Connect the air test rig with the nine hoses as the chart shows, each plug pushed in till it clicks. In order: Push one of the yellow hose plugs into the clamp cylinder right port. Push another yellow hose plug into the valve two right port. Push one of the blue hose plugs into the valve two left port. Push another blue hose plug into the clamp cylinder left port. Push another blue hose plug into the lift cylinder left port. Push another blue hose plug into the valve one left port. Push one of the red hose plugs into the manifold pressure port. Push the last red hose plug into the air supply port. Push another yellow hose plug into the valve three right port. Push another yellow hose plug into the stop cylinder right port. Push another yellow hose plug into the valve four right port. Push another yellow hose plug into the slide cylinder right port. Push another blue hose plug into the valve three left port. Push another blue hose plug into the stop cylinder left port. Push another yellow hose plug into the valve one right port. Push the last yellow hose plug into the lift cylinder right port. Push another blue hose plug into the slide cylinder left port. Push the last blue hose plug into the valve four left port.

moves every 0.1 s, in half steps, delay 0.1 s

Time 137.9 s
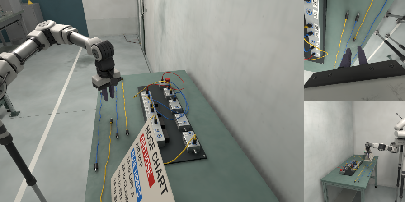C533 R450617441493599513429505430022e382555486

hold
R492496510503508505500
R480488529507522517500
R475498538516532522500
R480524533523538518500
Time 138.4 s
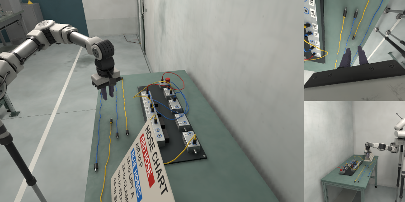C533 R448616443489598516423502436022e381554486

R488548523527540513500
R494564517528540511500
R498570512528540511500
R501572509528540510500
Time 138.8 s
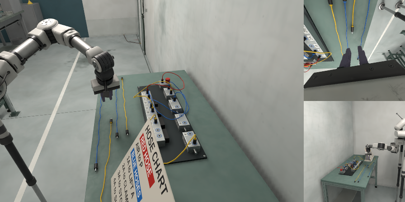C533 R445625449486592538408502461022e386553483

R502572507523532508500
R501570504515522505500
R499554502509512503500
hold
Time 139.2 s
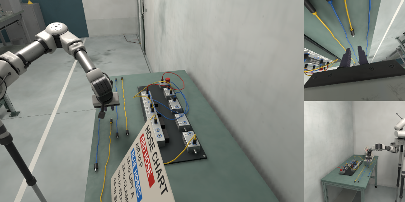C533 R445641451491583555401500484022e395558480

R500504500
hold
R500500500
R500514500
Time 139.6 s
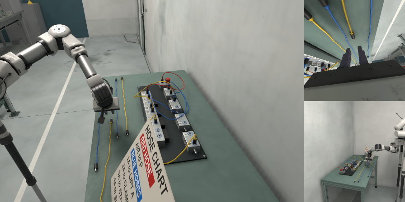C533 R445644451492582557401500486022e396559480

R498540499
R498556499500498500500
R498554499e512542502
R501542498e508532503
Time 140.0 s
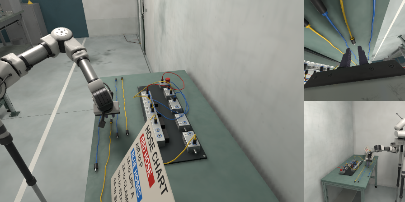C533 R445651451491582557401500485022e398563480

R501530498
R500518500
R500506500
hold
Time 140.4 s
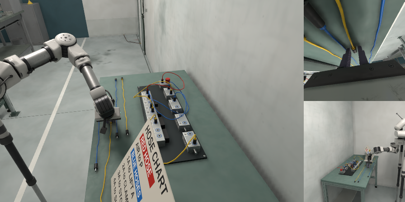C533 R445658451491582557401500485022e400568480

R500498500500500500478
R500500500
hold
hold
hold
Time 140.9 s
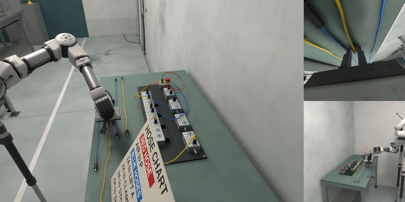C533 R445658451491582557401500485014e400568479

hold
hold
hold
R503468492496496499500
R504436487491490495500
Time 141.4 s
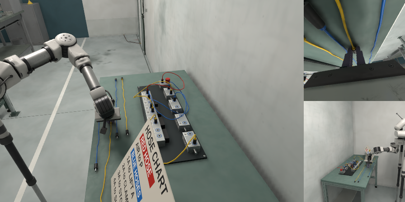C533 R445657451491582557401500484012e400568479

R508416482482476490500
R513412481475462487500
R517408480469456485500
R520408479470454483500e458486519
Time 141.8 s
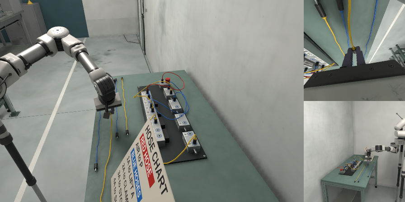C533 R447639447488590542407504464012e394561482

R522408478470454482500
R525414477468454481500
R534426474472454478500
R542440470474454477500
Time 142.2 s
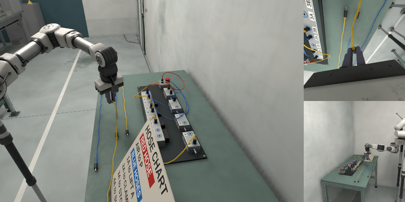C533 R453620442492598516425505434012e386558485

R549454466479456474500
R559466463483456469500
R567480459486456466500
R572490457489454465500
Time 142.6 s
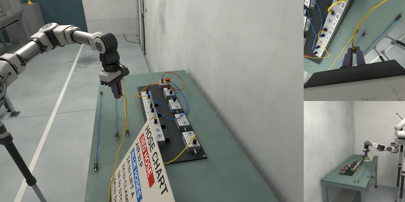C533 R464611434510599502453507412012e385558485

R576498456491454463500
R578498457492456461500
R576498456492456461500
R575498458492456461500
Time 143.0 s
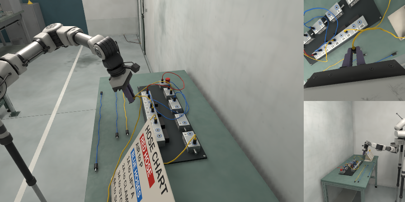C533 R481610425535593504487509401012e391557482

R572504461494456462500e549508472
R569510464496454463500
R561528470499454464500
R552544477504454463500
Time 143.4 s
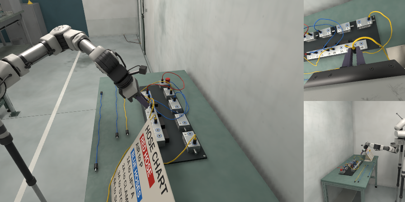C533 R496611417556581516523504403012e401558476

R541564484510454463500
R533578490515456467500
R524582491516460472500
R517578493512466477500
